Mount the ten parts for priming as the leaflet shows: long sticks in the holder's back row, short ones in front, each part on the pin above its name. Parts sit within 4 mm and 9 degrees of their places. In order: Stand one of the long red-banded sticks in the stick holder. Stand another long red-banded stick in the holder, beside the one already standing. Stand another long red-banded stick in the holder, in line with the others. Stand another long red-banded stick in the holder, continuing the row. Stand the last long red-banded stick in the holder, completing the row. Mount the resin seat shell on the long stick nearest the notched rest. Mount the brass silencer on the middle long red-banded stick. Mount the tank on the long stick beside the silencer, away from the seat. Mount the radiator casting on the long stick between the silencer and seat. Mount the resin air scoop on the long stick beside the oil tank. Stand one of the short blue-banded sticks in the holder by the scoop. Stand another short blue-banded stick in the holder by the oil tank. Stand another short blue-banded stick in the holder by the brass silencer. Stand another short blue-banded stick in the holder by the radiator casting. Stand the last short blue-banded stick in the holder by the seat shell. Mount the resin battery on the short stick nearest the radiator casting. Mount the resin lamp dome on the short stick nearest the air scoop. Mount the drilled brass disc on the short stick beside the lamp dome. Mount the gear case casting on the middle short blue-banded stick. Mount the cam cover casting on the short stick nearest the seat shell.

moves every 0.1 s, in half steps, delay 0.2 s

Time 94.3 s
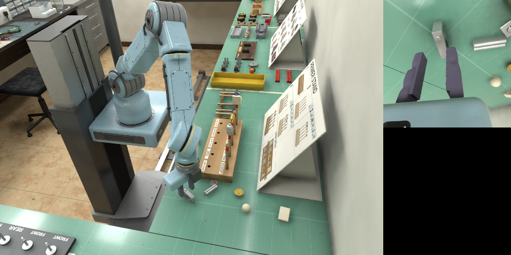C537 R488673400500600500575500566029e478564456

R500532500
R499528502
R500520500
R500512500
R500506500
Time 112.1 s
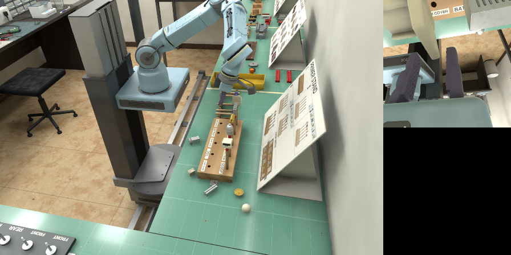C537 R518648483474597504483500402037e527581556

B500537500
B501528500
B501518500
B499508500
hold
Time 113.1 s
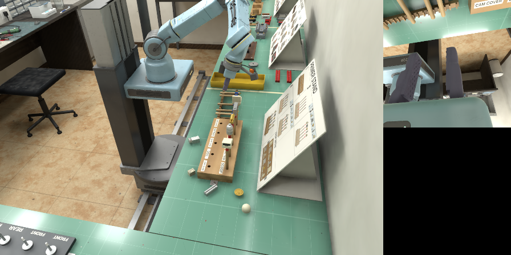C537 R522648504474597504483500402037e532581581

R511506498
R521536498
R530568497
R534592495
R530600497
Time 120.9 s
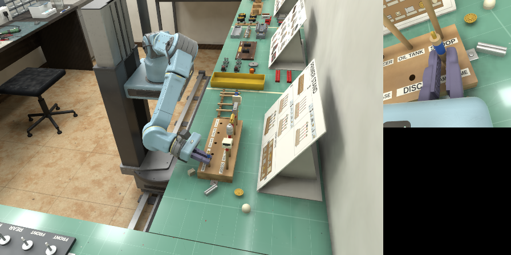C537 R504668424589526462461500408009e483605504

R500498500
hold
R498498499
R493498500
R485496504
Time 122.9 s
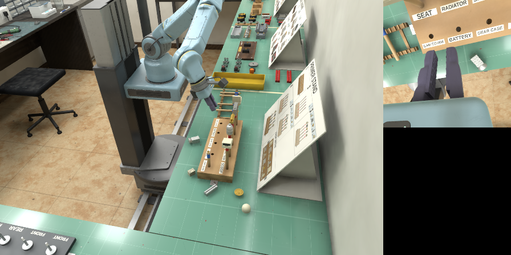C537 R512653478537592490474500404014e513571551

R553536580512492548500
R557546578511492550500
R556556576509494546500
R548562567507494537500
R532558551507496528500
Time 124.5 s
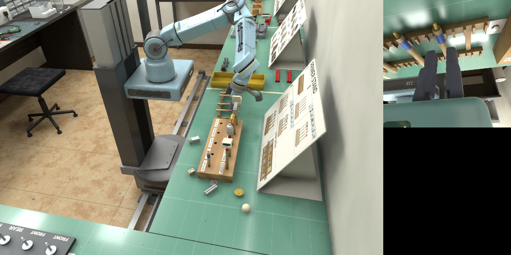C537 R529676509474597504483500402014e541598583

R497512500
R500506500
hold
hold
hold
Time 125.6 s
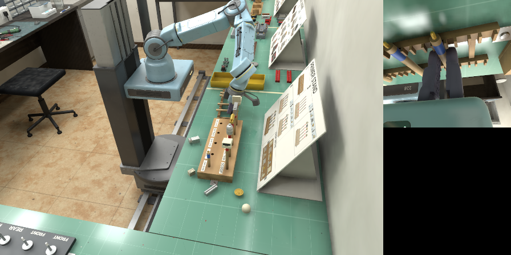C537 R527681510475597504483500402009e542601583

hold
R500484500
R498466496500500497500
R489446485498502486500e481454491
R476430468496504475500
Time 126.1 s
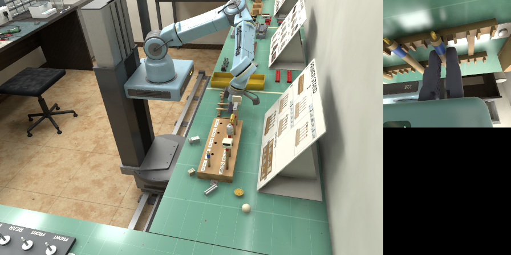C537 R527679510475597504483500402008e542600583

R467420451493506462500
R460418436488506452500
R459424428487508446500
R463436426487508446500
R468446422486508445500e421444425
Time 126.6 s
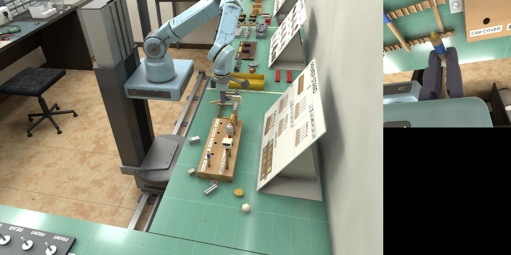C537 R519659498508600498478500402008e530579575

R470454419484508444500
R474464414483508445500
R476472411484508447500
R480484409483508448500
R483496404482508447500
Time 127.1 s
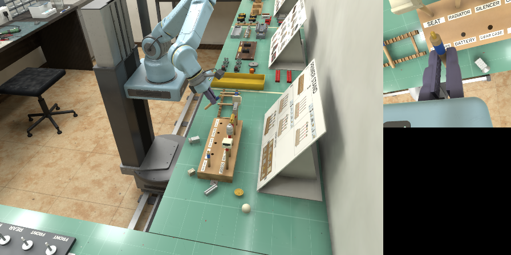C537 R511646475555582482470500405008e509565553

R489512400480508449500e455554395
R493526398480506449500e461574395
R498544407481506454500
R500556418484506461500
R505550452490504476500
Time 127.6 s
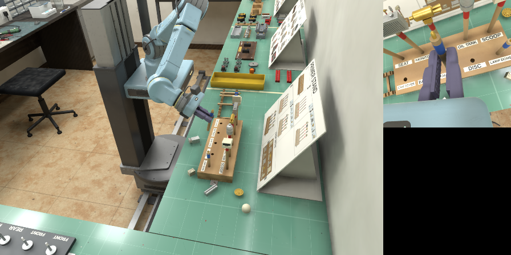C537 R507648448584543467463500407008e494575527

R503540480495502486500
R504524495
hold
hold
hold
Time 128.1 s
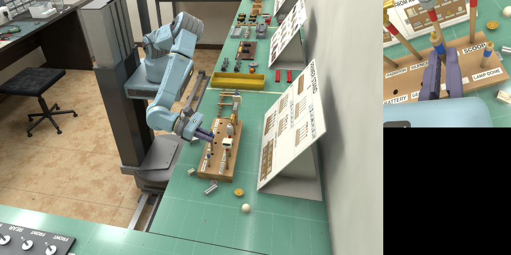C537 R507657439589526462461499408008e489590513

hold
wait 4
R500504500
R500508500
R500510500
R502510501
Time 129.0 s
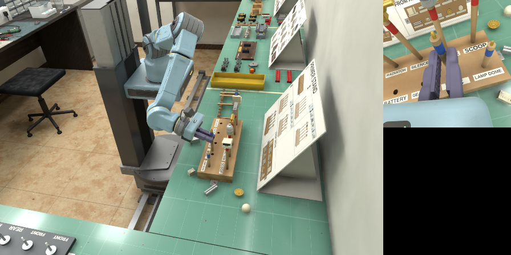C537 R508658439589526462461500408008e489590513

R500510500
R500510500
R500508500
R500510500
R500510500
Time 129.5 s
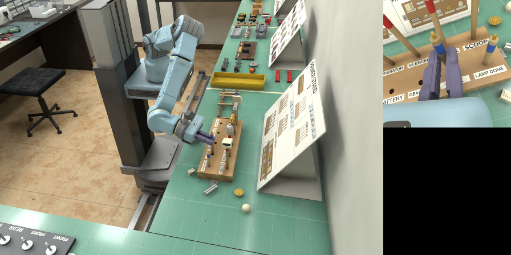C537 R508661439589526462461500408008e489592512

R500510500
R500510500
R500514500
R500512500
R500510500
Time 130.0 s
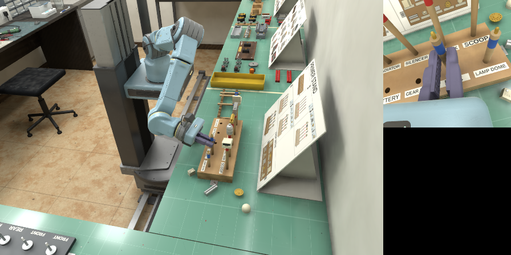C537 R508663439589526462461499408008e489594511

R500510500
R500510500
R502510501
R502508501
R500510500
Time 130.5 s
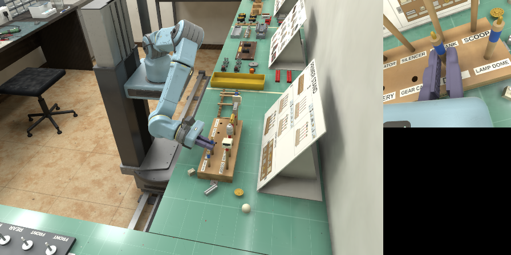C537 R508666439589526462461500408008e489596510

R500512500501500498500
R500508500
hold
hold
R500500500
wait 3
R500500500500500500510
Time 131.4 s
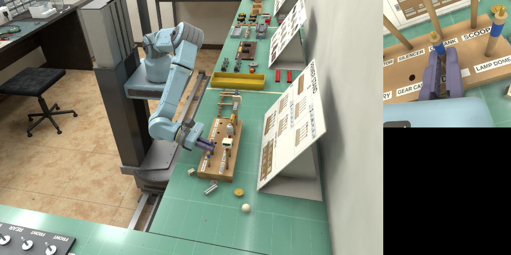C537 R508668439589525462461500408008e489598509

R500502500500500500505
hold
hold
R501500498
hold
R498498499
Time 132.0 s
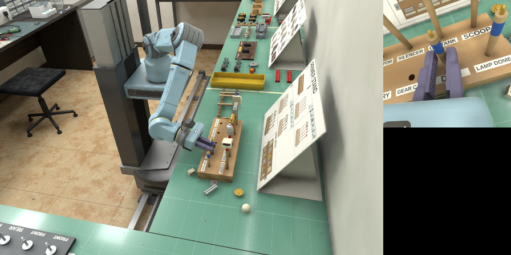C537 R508669439589525462461500408014e489598509

R494496501
R488496503
R479494509
R474488526502500507500
R477476552507498518500
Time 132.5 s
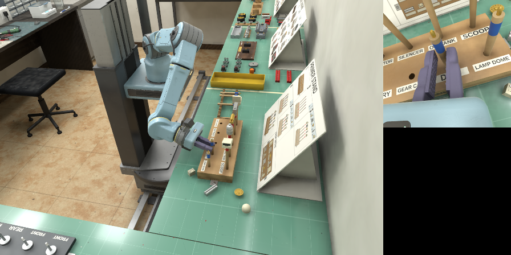C537 R507668439589525462461500408014e488597509

R489468576511494525500
R502468593516494536500
R514474599517494545500e562424595
R524478599517492547500e569436605
R528486590517492547500e567450605
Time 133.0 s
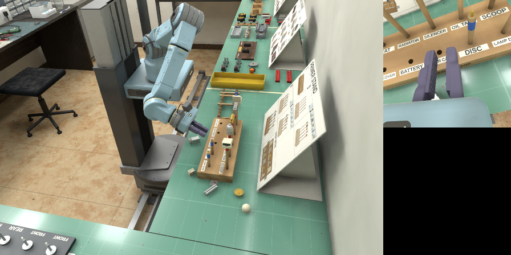C537 R502662455583545467463500407014e491581520

R531492587518492550500e565462607
R535496585518492550500e567476608
R537500581516494549500
R540504578515494551500
R540508574514492549500
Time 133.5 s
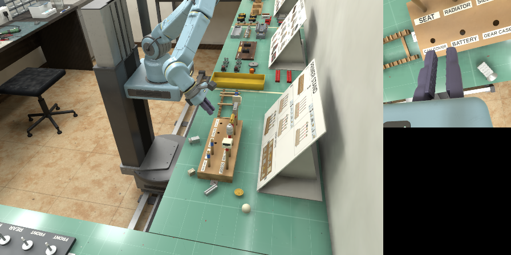C537 R509658480556581483470500404014e509569548

R541512572513492547500
R543516571511494545500
R547518569510494544500e562554585
R551524572510494544500
R553534573510494544500
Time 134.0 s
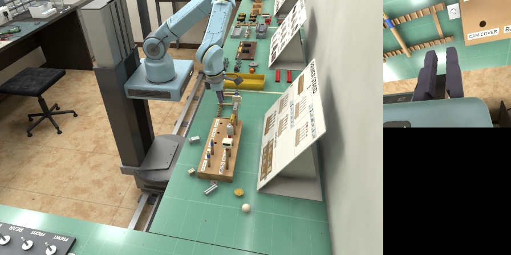C537 R520660500516599496477500403014e526574574

R548542567509494539500
R539546555506494532500
R520540534503496520500
R502528514502500507500
R496512505502500501500
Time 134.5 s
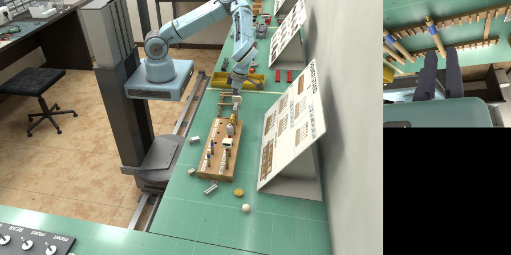C537 R532669518481598503482500402014e539591593

hold
R500500500
hold
R496504499
R486516502
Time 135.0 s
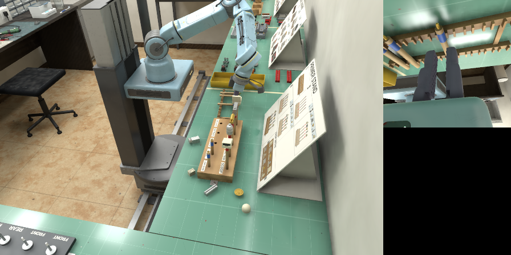C537 R533674521475597504483500401014e540594594

R482526504
R483528503
R489524502
R494518501
R499512502
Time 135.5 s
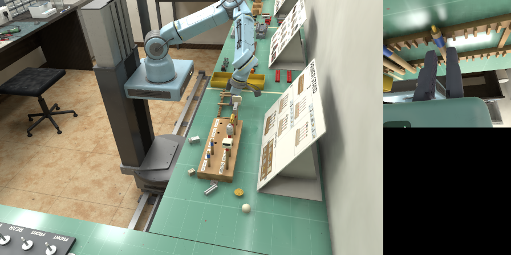C537 R530679521475597504483500401014e541596593

hold
hold
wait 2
R500500500500500500486
hold
R500500503
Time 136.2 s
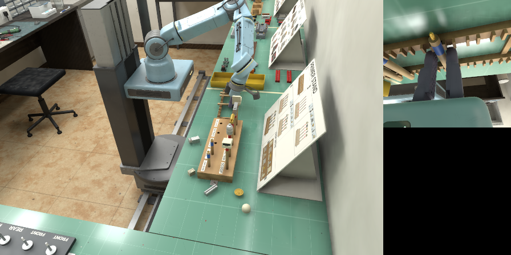C537 R529681522475597504483500401014e542598593

hold
R500500500
hold
hold
hold
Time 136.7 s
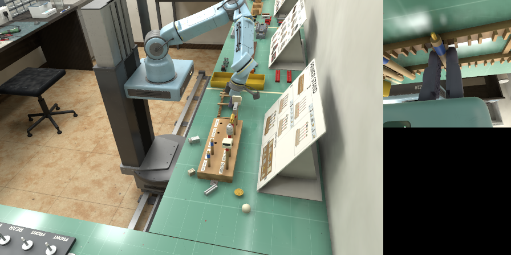C537 R529681522475597504483500401008e542598593

R500486500
R498470499
R488456486498500489500
R478448469496502478500
R467446451495502466500e463432456
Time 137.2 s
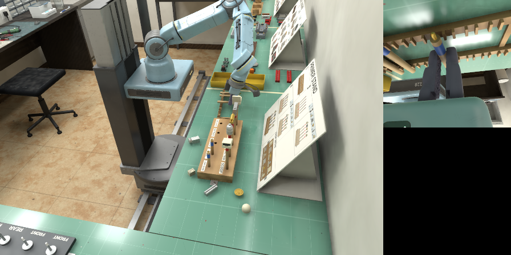C537 R529678522475597504483500401008e541595594

R464454441492502460500
R463460436490502456500
R467464436490502453500
R473470438491502451500
R475472435489502450500
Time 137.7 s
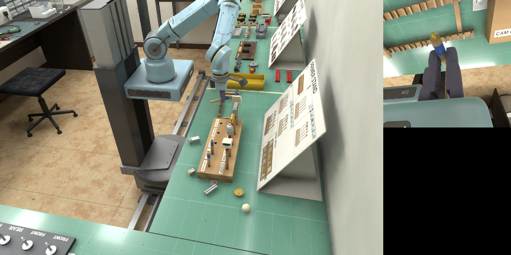C537 R521665508507600499481500402008e530577580

R478474432489500450500
R479474430489500450500
R483476431489502450500
R486480431489502450500
R487484429490502453500
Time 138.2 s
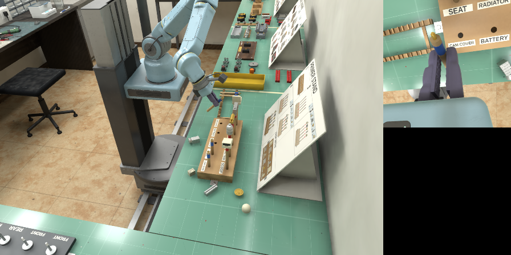C537 R514657488556582488480500402008e510564556

R490486429490500453500e452528413
R494490424490500453500
R496496418490502456500
R498506417491502459500
R503518425491500464500
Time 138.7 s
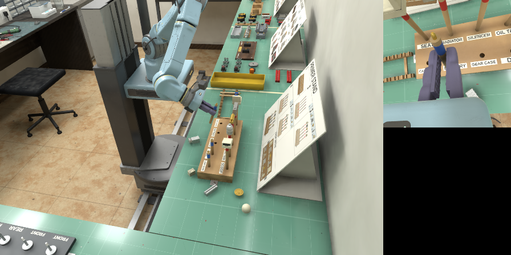C537 R511653468585549481478500402008e495570532

R503526448494500474500
R504526478498500486500
R505518494499500494500
R503508500
hold
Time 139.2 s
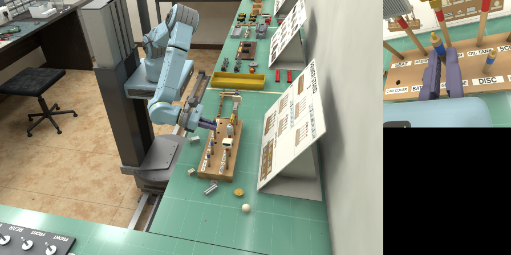C537 R511657454594526478477499403008e486583515

hold
R500514500
R500526500
R500532500
R500532500
R500530500
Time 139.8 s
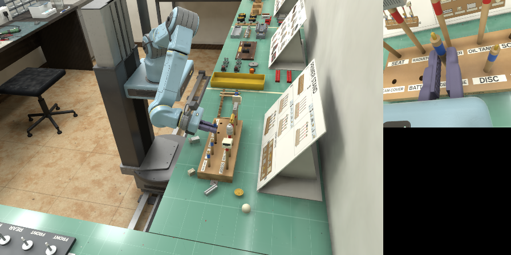C537 R511660453594525478477500403008e486586513

R500528500
R502520501
R502510501
R500506500
hold
